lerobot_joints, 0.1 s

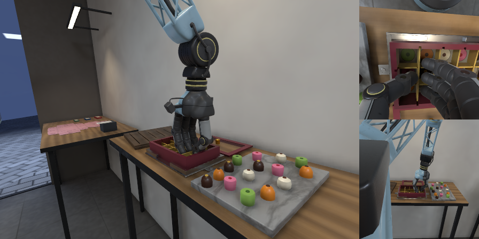R joints 56 44 28 106 -21 39 -101, 595 -334 46, 1 12 -99, 12 98 12, 5, tips 0 -14 175, 30 13 178, 0 14 178, -30 14 178. Torso joints 569. Camera 220 -690 232, 66 73 -18, 73 -68 -6
{"j1.pos": 55.9, "j2.pos": 44.0, "j3.pos": 28.1, "j4.pos": 106.0, "j5.pos": -20.7, "j6.pos": 39.1, "j7.pos": -100.6, "grip.pos": 3, "thumb_x.pos": 0.0, "thumb_y.pos": -14.2, "thumb_z.pos": 175.1, "index_x.pos": 30.3, "index_y.pos": 13.0, "index_z.pos": 177.7, "middle_x.pos": 0.0, "middle_y.pos": 14.1, "middle_z.pos": 178.0, "ring_x.pos": -30.3, "ring_y.pos": 14.4, "ring_z.pos": 178.1, "t1.pos": 569.3}

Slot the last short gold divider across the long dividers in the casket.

{"j1.pos": 56.1, "j2.pos": 44.2, "j3.pos": 28.2, "j4.pos": 105.9, "j5.pos": -20.6, "j6.pos": 39.1, "j7.pos": -100.7, "grip.pos": 7, "thumb_x.pos": 0.0, "thumb_y.pos": -19.2, "thumb_z.pos": 176.1, "index_x.pos": 30.3, "index_y.pos": 15.6, "index_z.pos": 178.7, "middle_x.pos": 0.0, "middle_y.pos": 14.5, "middle_z.pos": 178.0, "ring_x.pos": -30.3, "ring_y.pos": 14.8, "ring_z.pos": 178.0, "t1.pos": 569.2}
